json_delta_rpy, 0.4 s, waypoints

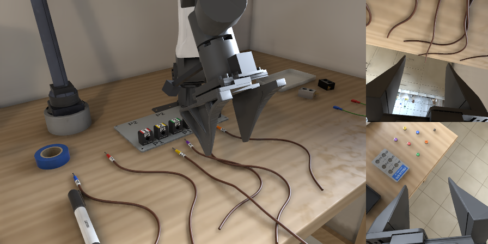R 324 -358 121, 52 41 -75, 76 -61 20, 75. L 377 167 89, 53 -2 -85, -5 100 -5, 75. Camera 706 -105 343, -76 45 -46, 52 85 -2

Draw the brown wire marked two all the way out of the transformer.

{"left": {"position": {"x": -21.5, "y": -0.1, "z": 31.2}, "rotation": {"roll": 0.1, "pitch": 0.4, "yaw": 0.0}, "grip": 0.99}}
